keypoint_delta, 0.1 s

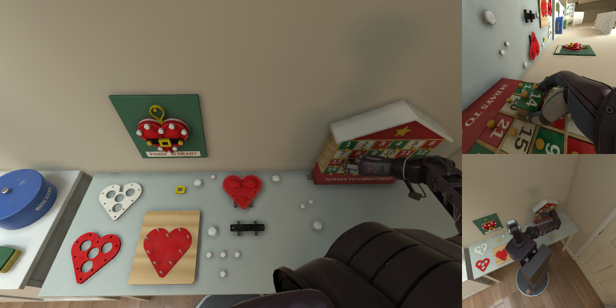R 419 577 400, -3 72 70, -100 0 -3, 41, tips 12 13 104, 20 66 106, 5 66 105, -9 36 47, -18 35 43. Base. Head -26 52. Camera 1522, 0 78 62, 100 0 0

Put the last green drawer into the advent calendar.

R499500506486499500516500501t502518497i499490499m500491498r500500500l500500500 B500500500 E501500
